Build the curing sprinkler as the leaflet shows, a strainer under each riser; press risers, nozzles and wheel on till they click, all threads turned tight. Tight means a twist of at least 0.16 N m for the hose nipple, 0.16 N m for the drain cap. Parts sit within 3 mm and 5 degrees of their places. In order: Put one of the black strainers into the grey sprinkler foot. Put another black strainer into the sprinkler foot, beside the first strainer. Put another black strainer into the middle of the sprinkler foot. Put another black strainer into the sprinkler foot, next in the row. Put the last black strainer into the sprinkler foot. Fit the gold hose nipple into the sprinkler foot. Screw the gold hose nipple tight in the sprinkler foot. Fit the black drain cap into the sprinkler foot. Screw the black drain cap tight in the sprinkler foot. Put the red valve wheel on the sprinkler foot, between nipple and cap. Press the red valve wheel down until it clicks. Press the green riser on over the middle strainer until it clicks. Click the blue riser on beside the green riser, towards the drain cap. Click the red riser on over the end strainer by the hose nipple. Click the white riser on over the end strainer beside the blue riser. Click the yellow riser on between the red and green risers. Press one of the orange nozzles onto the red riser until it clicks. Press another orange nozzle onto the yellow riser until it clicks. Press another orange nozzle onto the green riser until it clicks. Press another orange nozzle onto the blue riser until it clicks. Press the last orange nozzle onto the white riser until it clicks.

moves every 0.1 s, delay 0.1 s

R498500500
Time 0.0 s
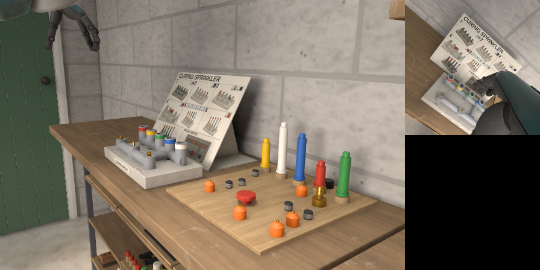C513 R409494486500600500579500561096t515488623i521606624m504606625r487607622l472604602e433468403

hold
Ri501500500r500489501l500498501
Ri502500500m501500500r500458494l502476507
Rm502500500r502437467l506446496
Rm502500500r503451448l507440468
Ri501500500l505464455
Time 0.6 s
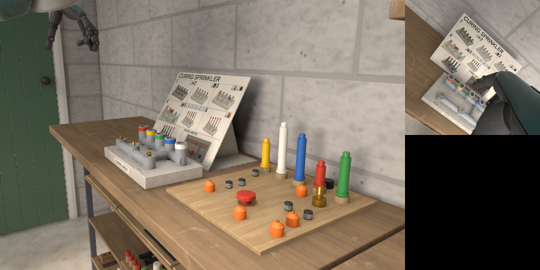C513 R409494486500600500579500561096t515488623i523605624m505606625r489548601l476560605e433469403

Rl501491466
Rl500501485
Ri500498501r500501495l500501494
R498500497500501500500t500506501i500491501m500494500
R498501492500504500500t500511501i500486501m500488500e501495494
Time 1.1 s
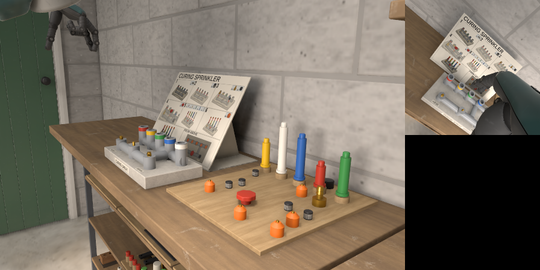C513 R409494486500600500579500561096t515488623i524605624m506606625r490539569l479539561e433469403

R498504483500510499500t500512501i500488500m500488500e499486489
R497506474500517499500t500512500i500490500m500488500e497477483
R496508466500526500500t500512500i500489500m500488500e491466481
R496509461500535500500t500513500i500489500m500488500e482456482
R496510459499542500500t500507500i500496500e473450484
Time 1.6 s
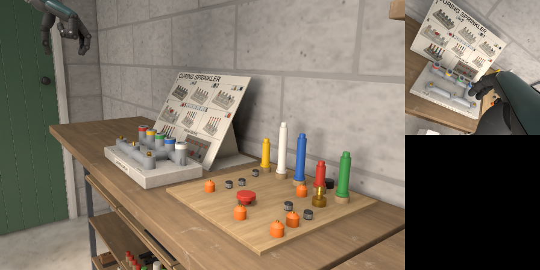C513 R409497474500600501594500535062t515508624i524583626m506586625r490540566l479539559e432460396

R496510460499545500500t501514499i500495499m500494499r500500499l500500499e466450488
R496510462499546500500t500501500i500497500m500498500r500501500l501500500e462453491
R497510462500546500500t500499500i500499500r500501500e469467494
R497511461500545500500t501515497i499491499m500491498r500500499l500500499e484484496
R497514460499544501500t500501500i500499500m500498500r500499500l500500501e496495495
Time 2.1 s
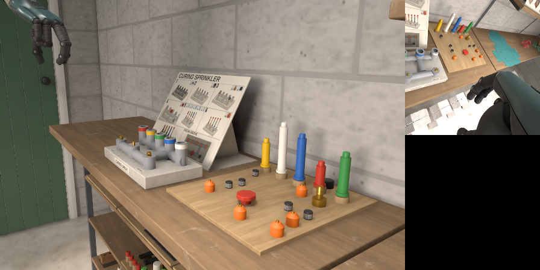C513 R408503453500600501591500459047t515516624i524577625m506579625r490541566l479539559e416437390

R497515461499539501500t500509499i500496499m500495499r500500499l500500499e495493493
R496516465499532500500t499492501i501504500m500503501r500500501l500500501e491490490
R495514474499522500500e494493492
R496512484499512500500
R498507494499505500500
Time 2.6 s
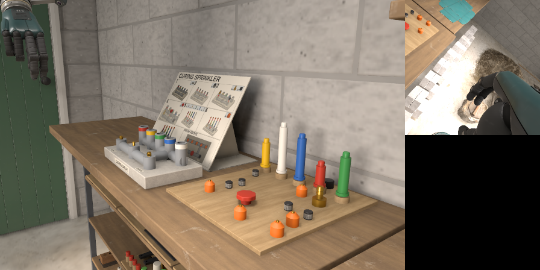C513 R407510436501600500556500417043t515518624i524576625m506576625r490540566l479539560e413433385

R499504498
R499501500500501501500
hold
R498499500500500500500
hold
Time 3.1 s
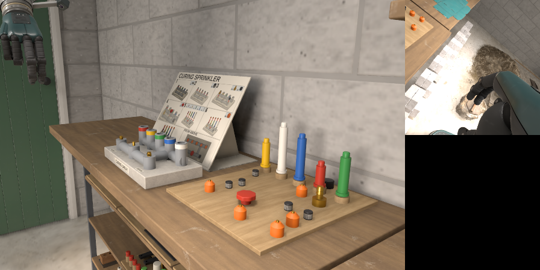C513 R407512435500600500553500415045t515517624i524576625m506577625r490540566l479539560e413433385

B499499505
B498497512
B497494522
R499500500 B497491531
B496488540
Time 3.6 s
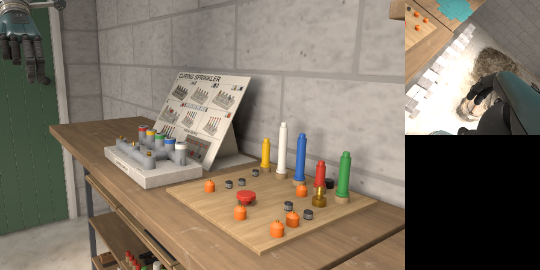C513 R405512437500600500557500418045t515517624i524576625m506577625r490540566l479539560e414433386

B495486547
B493484554
B493483561
B492481568
B492479574
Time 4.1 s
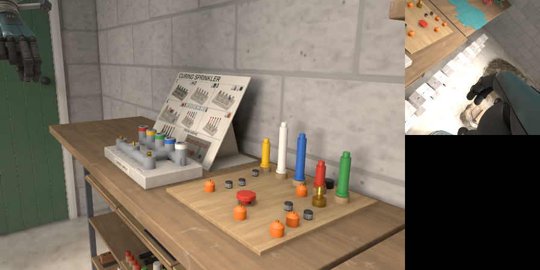C513 R399512442500600500569500428045t515517624i524576625m506577625r490540566l479539560e415433394

B491477578
B491476582
B491476585
B491475587
B491475588
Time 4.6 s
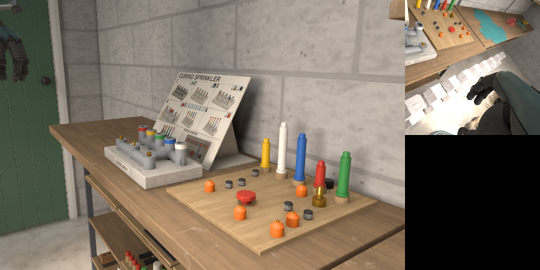C513 R384512450500600500588500452045t515517624i524576625m506577625r490540566l479539560e415433407

B491475589
B491475589
B491475587
B491476584
B491477581
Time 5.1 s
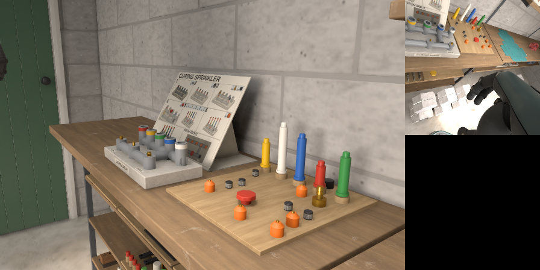C513 R369512452500600500598500479045t515517624i524576625m506577625r490540566l479539560e410433422

B491478577
B492479572
B493481566
B493483560
B494485553
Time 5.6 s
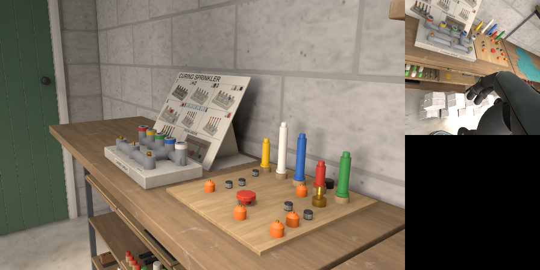C513 R354512451500600500600500507045t515517624i524576625m506577625r490540566l479539560e402433432

B494488545
B496490537
B496492528
B498494520
B498497510
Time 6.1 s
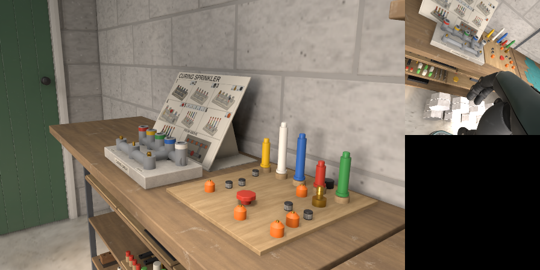C513 R348512448500600500598500520045t515517624i524576625m506577625r490540566l479539560e397433436

hold
hold
hold
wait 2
R499502498
R499508498e500509501
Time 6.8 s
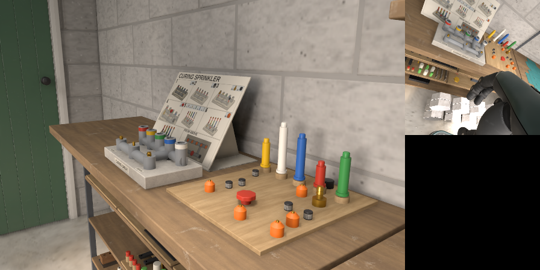C513 R347512448500600500598500522045t515517624i524576625m506577625r490540566l479539560e396433437

R499517499e500518501
R500525499e500524501
R500527499e499525502
R499525498e499524502
R499520498e500522500
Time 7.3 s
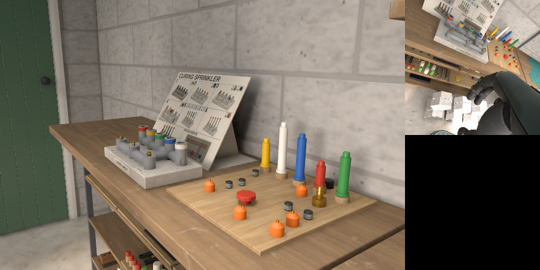C513 R347521448500600500598500522045t515517624i524576625m506577625r490540566l479539560e396441437

R499512498e502518498
hold
R499500499
hold
hold
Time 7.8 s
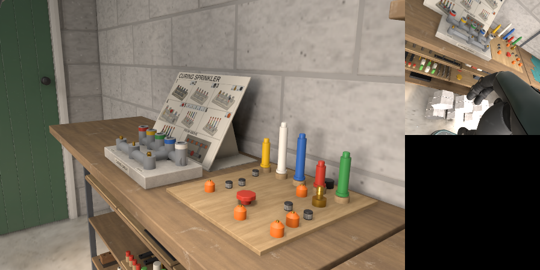C513 R347527448500600500598500522045t515517624i524576625m506577625r490540566l479539560e397448437

hold
R504504503500498500500t500503500i500499500m500498500
R509508507500495500500t500505500i500496500m500495500
R516513514500493500500t500505500
R521517519500491500500t500504500i500496500m500495500
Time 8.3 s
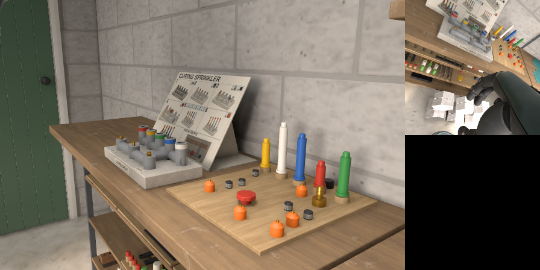C513 R349528449500600500597500525040t515519624i524575625m506574625r490540566l479539560e398449438

R529523526500488500500t500503500i500496500m500495500e530514511
R536528531500486500500t500503500e537517510
R542530533501485500500t500503500i500499500m500499500e543520509
R544530533501485500500t501516496i499493499m500493498r500500498l500500498e547523507
R546528531501484500500t500501500i499500500m500499500r500500499l501500500e556533506
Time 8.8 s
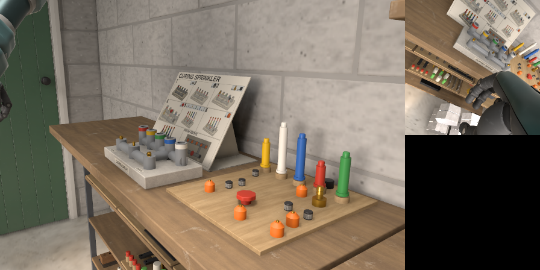C513 R364541464500600499590501544029t515525624i524569625m506568625r490540566l479539560e414457443

R549527529500484500500t501511497i499494499m500494498r500500498l500500499e565546503
R553524524501486499500t499493502i500502501m500504501r500500501l500500501e572555496
R556521520501487499500e575563485
R559514513501489500500i501503501e575565469
R563509506501491500500e571565454
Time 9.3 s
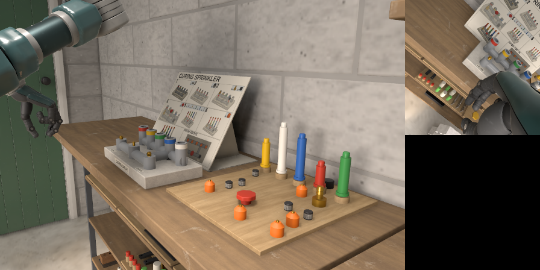C513 R389554478500600499575501566023t515529624i523567625m506567625r490540566l479539559e447480443

R564503497501493500500e561562443
R563499491501495499500e551560437
R561495485501497499500
R560493481
R558491476500501500500
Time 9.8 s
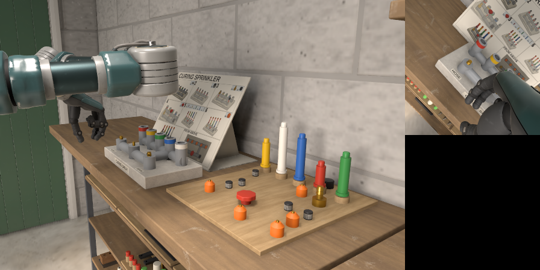C513 R422555478500600500567500574027t514526624i524568625m506568625r490540566l479539560e476510415

R558490473500503500500
R556490470500504500500e502536441
R554490468500505499500e501518440
R553490465500506499500e499501438
R552489464500508499500e497494439
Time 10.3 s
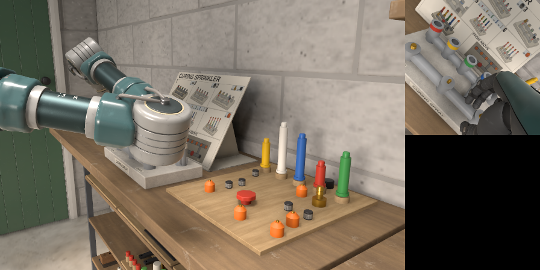C513 R451550464499600500570501571027t514526624i524568625m506568625r490540566l479539560e481531384

R551489462500509499500e493491441
R550490462500510499500e489497449
R550491460500511499500e486505455
R549493460500512500500e485509462
R549495460500512500500e485508466
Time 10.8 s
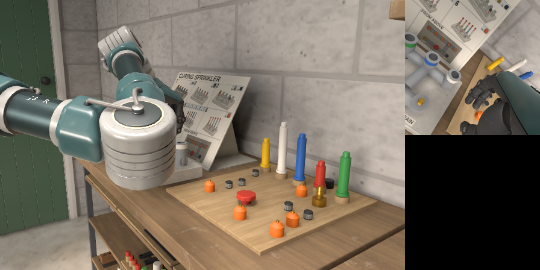C513 R478545446500600500581500559027t514526624i524568625m506568625r490540566l479539560e477530356

R548496460500512500500e485506470
R548498460500513499500e486504475
R549501460499514499500e487504477
R550504462499514499500e490503484
R551508464500513500500e491502486
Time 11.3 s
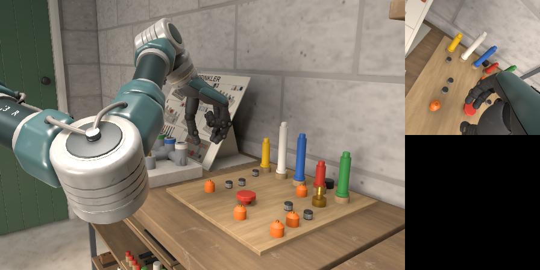C513 R504544425500600500592500540027t514526624i524568625m506568625r490540566l479539560e469533341

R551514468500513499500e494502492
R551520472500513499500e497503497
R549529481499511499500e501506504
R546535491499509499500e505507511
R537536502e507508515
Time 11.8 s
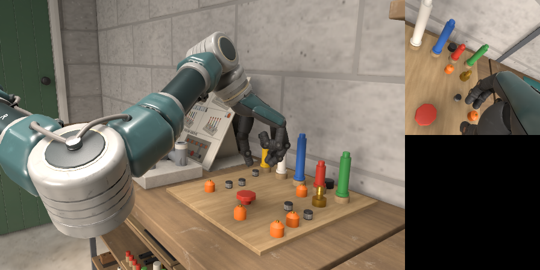C513 R530552410499600500598501519027t514526624i524568625m506568625r490540566l479539560e467534337

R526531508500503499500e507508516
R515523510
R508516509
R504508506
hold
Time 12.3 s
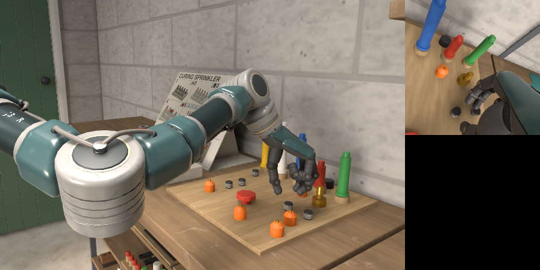C513 R543567412499600500599501513027t514526624i524568625m506568625r490540566l479539560e469537343

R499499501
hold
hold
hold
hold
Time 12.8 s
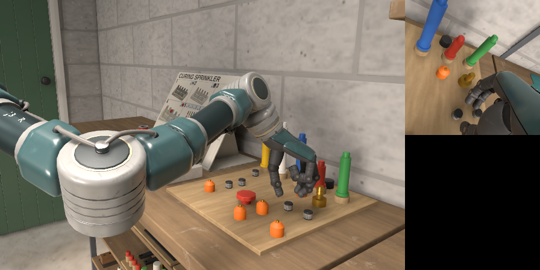C513 R544567412500600500599500513027t514526624i524568625m506568625r490540566l479539560e469537344

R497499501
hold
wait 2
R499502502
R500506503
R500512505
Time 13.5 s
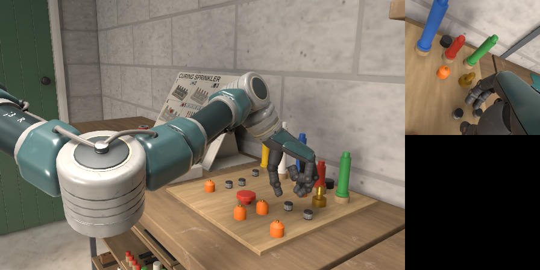C513 R544568412500600500599500513027t514526624i524568625m506568625r490540566l479539560e469537344

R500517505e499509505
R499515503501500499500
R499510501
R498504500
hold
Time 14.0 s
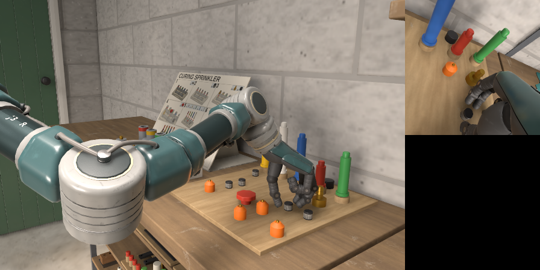C513 R544574414500600501599500513027t514526624i524568625m506568625r490540566l479539560e469540344

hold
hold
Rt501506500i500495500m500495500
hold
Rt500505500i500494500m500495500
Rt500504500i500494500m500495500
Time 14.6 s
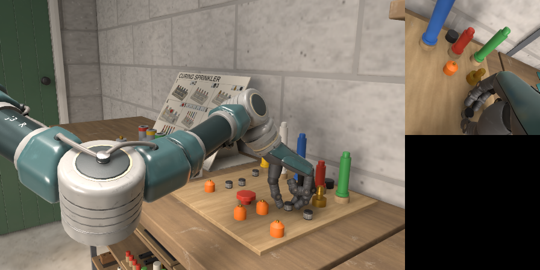C513 R544575414500600501599499513019t515530624i524564626m506564625r490540566l479539560e469540344

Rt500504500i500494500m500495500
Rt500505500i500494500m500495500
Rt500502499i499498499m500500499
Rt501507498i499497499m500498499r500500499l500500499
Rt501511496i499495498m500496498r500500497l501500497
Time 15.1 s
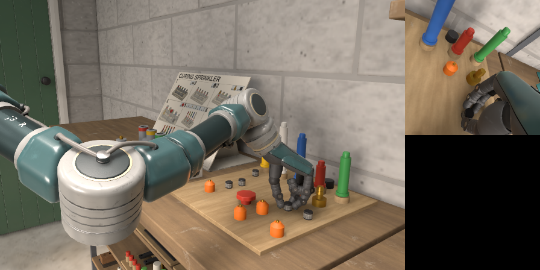C513 R544574414500600501599499513012t515532625i524559626m506560625r490540566l479539560e469540344

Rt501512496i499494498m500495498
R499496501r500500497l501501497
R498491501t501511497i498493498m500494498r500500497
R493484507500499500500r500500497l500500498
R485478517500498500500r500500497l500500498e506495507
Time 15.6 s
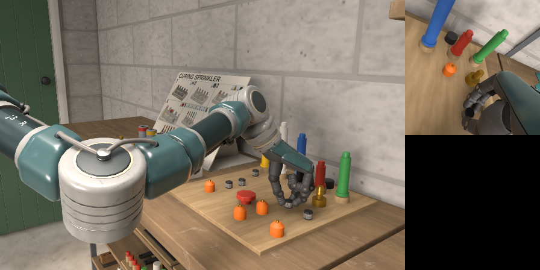C513 R544573414500600501599500513010t515534624i524559626m506560625r491540561l479540556e469540344

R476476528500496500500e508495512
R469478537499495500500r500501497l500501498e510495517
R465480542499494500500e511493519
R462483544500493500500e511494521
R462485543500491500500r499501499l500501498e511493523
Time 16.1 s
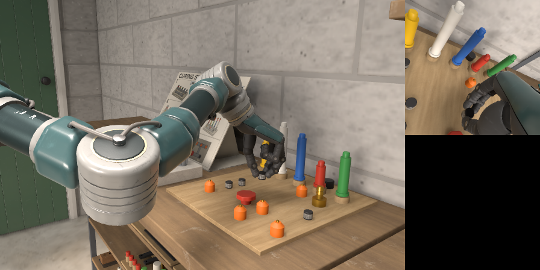C513 R530562430501600500598499521010t515534624i524558626m506559625r491541558l479541553e472537349

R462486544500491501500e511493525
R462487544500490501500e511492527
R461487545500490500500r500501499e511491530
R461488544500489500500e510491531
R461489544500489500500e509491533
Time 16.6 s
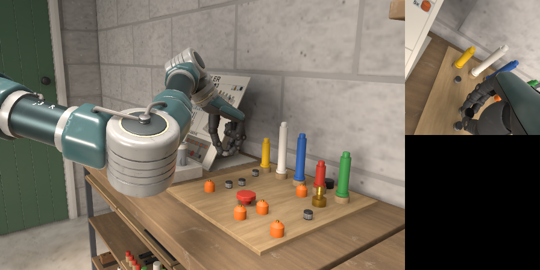C513 R511555452501600500593499537010t515534624i524558626m506559625r490542556l478542551e478533361

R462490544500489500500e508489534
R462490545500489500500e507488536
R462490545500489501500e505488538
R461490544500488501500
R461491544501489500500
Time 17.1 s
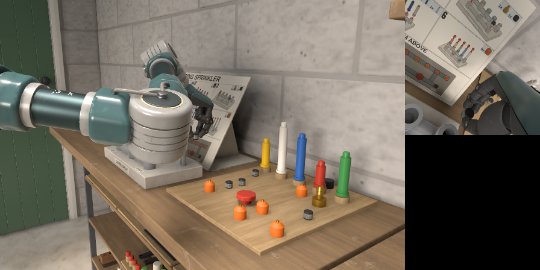C513 R492550475500600500584500554010t515534624i524558626m506559625r490542556l478542551e481527379

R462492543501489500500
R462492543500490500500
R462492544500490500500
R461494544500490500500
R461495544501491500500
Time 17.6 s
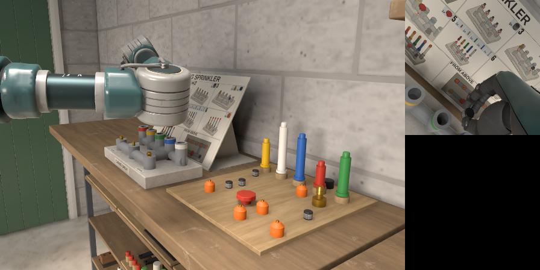C513 R472547497500600499572500569010t515534624i524558626m506559625r490542556l478542551e480517400

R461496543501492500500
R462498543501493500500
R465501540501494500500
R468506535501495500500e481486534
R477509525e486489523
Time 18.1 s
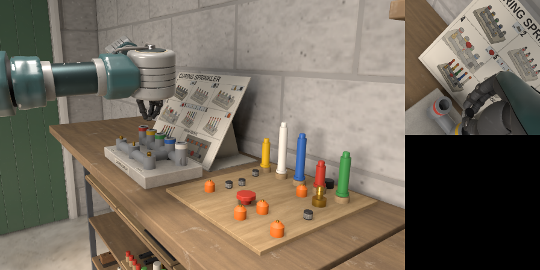C513 R455546517500600500563500577010t515534624i524558626m506559625r490542556l478542551e473509421

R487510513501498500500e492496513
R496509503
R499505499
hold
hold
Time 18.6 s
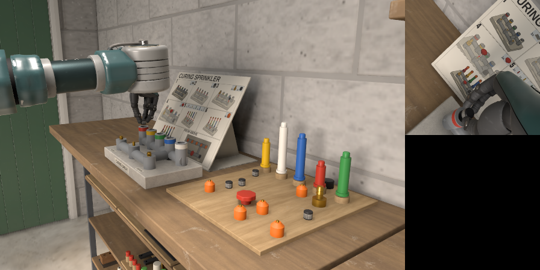C513 R449551524500600500561500579010t515534624i524558626m506559625r490542556l478542551e469507428

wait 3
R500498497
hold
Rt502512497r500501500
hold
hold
